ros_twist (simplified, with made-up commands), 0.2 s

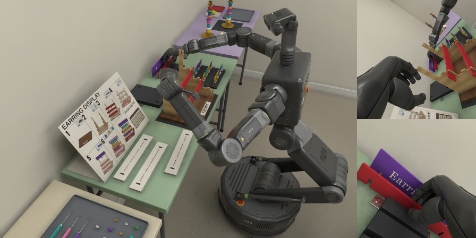R 779 -182 39, 38 4 -92, 91 18 38, 13, tips 15 33 125, 21 61 125, 4 60 125, -13 61 122, -28 63 109. L 468 364 293, 46 -33 -83, -19 87 -45, 30, tips 15 -24 125, 21 -69 125, 4 -69 125, -12 -69 121, -28 -72 109. Base. Camera -24 1233 977, 34 -67 -66, -89 -46 0

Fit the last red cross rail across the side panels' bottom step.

right_twist: {linear: {x: 0.000, y: 0.000, z: 0.000}, angular: {x: 0.00, y: 0.00, z: 0.00}}
right_gripper: {position: 0.002}
right_thumb: {thumb_x: 0.004, thumb_y: 0.034, thumb_z: 0.003}
right_index: {index_x: 0.000, index_y: -0.025, index_z: 0.000}
right_middle: {middle_x: 0.000, middle_y: -0.022, middle_z: -0.001}
right_ring: {ring_x: 0.000, ring_y: -0.028, ring_z: 0.002}
right_little: {little_x: 0.000, little_y: -0.030, little_z: 0.000}
left_twist: {linear: {x: 0.000, y: 0.000, z: 0.000}, angular: {x: 0.00, y: 0.00, z: 0.00}}
left_gripper: {position: 0.030}
left_thumb: {thumb_x: 0.000, thumb_y: 0.000, thumb_z: 0.000}
left_index: {index_x: 0.000, index_y: 0.000, index_z: 0.000}
left_middle: {middle_x: 0.000, middle_y: 0.000, middle_z: 0.000}
left_ring: {ring_x: 0.000, ring_y: 0.000, ring_z: 0.000}
left_little: {little_x: 0.000, little_y: 0.000, little_z: 0.000}
cmd_vel: {linear: {x: 0.000, y: 0.000}, angular: {z: 0.00}}
